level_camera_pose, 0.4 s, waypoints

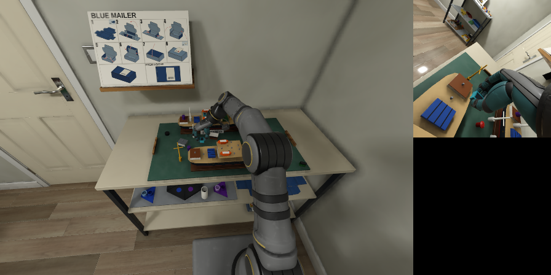R -24 505 520, 0 100 0, -100 0 -1, 14, tips 13 23 105, 18 49 105, 3 50 105. Base. Head -5 44. Camera 645, 0 69 72, 100 0 0
R494626380500600500400500499014t500500500i500500500m500500500 B500500500 E500500

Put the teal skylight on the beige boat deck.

R517628374500600500400500492000t502512497i500492498m500496499
